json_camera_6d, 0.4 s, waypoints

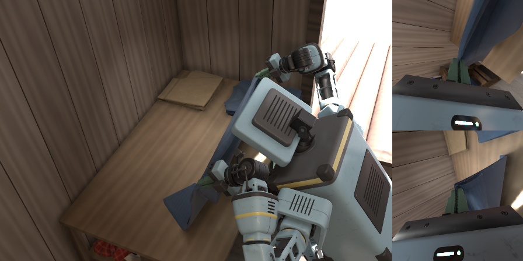R 265 -229 1793, -70 24 67, 58 73 35, 4. L 20 173 1385, -71 25 66, 59 72 36, 3. Base. Camera 1402, -8 -74 -67
{"right": {"position": [0.265, -0.229, 1.793], "rotation": [0.404, -0.639, 0.654, 0.583, 0.731, 0.355], "gripper": 0.004}, "left": {"position": [0.020, 0.173, 1.385], "rotation": [0.386, -0.641, 0.664, 0.591, 0.724, 0.355], "gripper": 0.003}, "base": [0.000, 0.000, 0.000]}

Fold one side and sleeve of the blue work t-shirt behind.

{"right": {"position": [0.282, -0.255, 1.757], "rotation": [0.419, -0.633, 0.651, 0.457, 0.766, 0.451], "gripper": 0.002}, "left": {"position": [0.029, 0.145, 1.352], "rotation": [0.401, -0.639, 0.657, 0.465, 0.759, 0.455], "gripper": 0.001}, "base": [0.000, 0.000, 0.000]}
